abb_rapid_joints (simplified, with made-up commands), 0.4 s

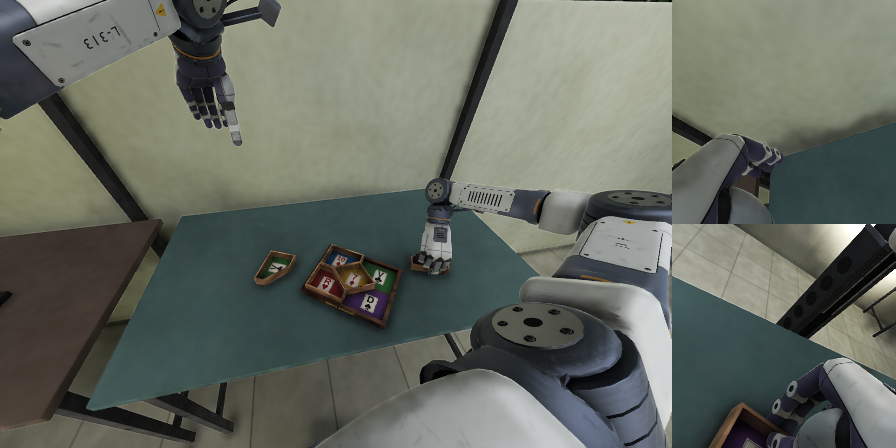R joints 48 88 -67 92 113 -97 -138, 316 -510 27, 2 -1 -100, -74 67 -2, 0, tips 15 39 124, 24 54 125, 6 53 125, -10 40 64, -21 39 58. L joints 118 -6 -85 55 -101 90 -120, 615 -111 410, 0 0 -100, -100 0 0, 96, tips 15 12 123, 21 -106 124, 4 -106 125, -13 -107 122, -28 -104 102. Torso joints 599. Base. Camera 121 -45 562, 63 -40 -66, -54 -84 0
T_ROB_R: MoveAbsJ [47.6,88.3,-66.8,91.5,113.3,-96.8,-137.6], v10, fine, tool0;
T_ROB_R: g_MoveTo 0.0;
T_ROB_R: Set_thumb [14.9,39.1,123.9];
T_ROB_R: Set_index [23.6,53.5,124.9];
T_ROB_R: Set_middle [6.1,53.3,124.7];
T_ROB_R: Set_ring [-10.0,40.0,64.3];
T_ROB_R: Set_little [-21.3,39.4,58.5];
T_ROB_L: MoveAbsJ [118.0,-5.7,-84.7,54.7,-100.8,89.8,-120.0], v10, fine, tool0;
T_ROB_L: g_MoveTo 96.0;
T_ROB_L: Set_thumb [15.0,12.0,123.1];
T_ROB_L: Set_index [21.1,-105.7,124.2];
T_ROB_L: Set_middle [4.0,-106.2,125.3];
T_ROB_L: Set_ring [-12.6,-106.9,121.5];
T_ROB_L: Set_little [-28.2,-104.4,102.2];
Set_torso [598.7];
Set_base [0.0,0.0,0.0];

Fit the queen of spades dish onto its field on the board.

T_ROB_R: MoveAbsJ [49.8,90.3,-63.9,95.9,115.5,-100.0,-132.3], v100, fine, tool0;
T_ROB_R: Set_thumb [17.0,55.0,117.7];
T_ROB_R: Set_index [21.7,47.5,122.5];
T_ROB_R: Set_middle [5.4,46.5,121.5];
T_ROB_R: Set_ring [-10.0,40.0,60.0];
T_ROB_R: Set_little [-20.5,39.5,54.9];
T_ROB_L: MoveAbsJ [118.0,-5.6,-84.7,54.8,-100.8,89.8,-119.9], v10, fine, tool0;
